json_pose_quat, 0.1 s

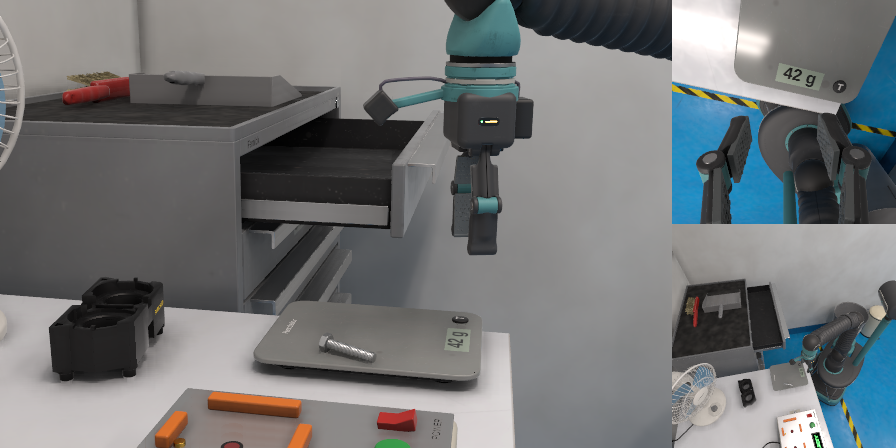R 437 -120 137, -1 0 -100, -49 -87 0, 53. Camera 954 411 327, -54 -80 -24, -83 56 1
{"arm": {"position": [0.437, -0.120, 0.137], "rotation": [0.000, -0.968, 0.252, 0.004], "gripper": 0.053}}

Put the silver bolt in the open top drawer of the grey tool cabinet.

{"arm": {"position": [0.465, -0.130, 0.133], "rotation": [0.000, -0.942, 0.336, 0.001], "gripper": 0.040}}
